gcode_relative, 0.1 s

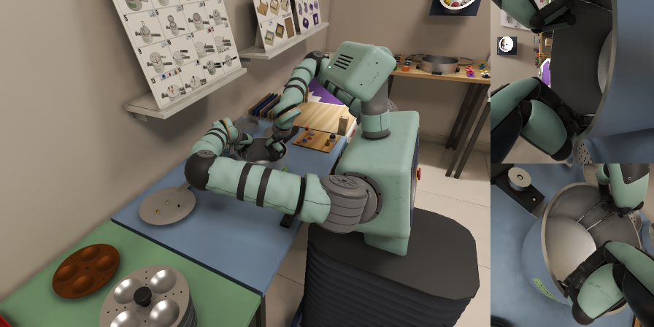R 379 -71 114, -36 5 -93, 90 -26 -36, 0, tips 17 37 68, 14 40 105, 5 37 63. L 536 -81 116, 45 -32 -84, 51 86 -5, 0, tips 18 -38 67, 15 -39 104, 5 -37 63. Base. Camera 29 708 685, 44 -70 -56, -86 -50 -5

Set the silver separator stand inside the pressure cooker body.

T1 G91 G1 X-0.1 Y0.5 Z-0.3
T1 M100 (index) -0.9 1.3 -0.6
